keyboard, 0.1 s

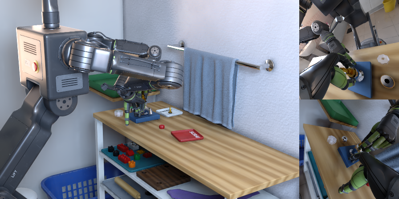R -78 647 1939, 2 100 7, 40 -7 91, 92, tips 15 -7 124, 24 101 125, 6 100 126, -10 40 66, -21 39 60. L -33 580 2038, 1 100 0, 42 0 91, 39, tips 15 -20 124, 24 -74 126, 6 -74 125, -10 -40 66, -21 -39 60. Base. Camera 681, 0 28 96, 100 0 0

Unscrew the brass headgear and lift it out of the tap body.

R> x2
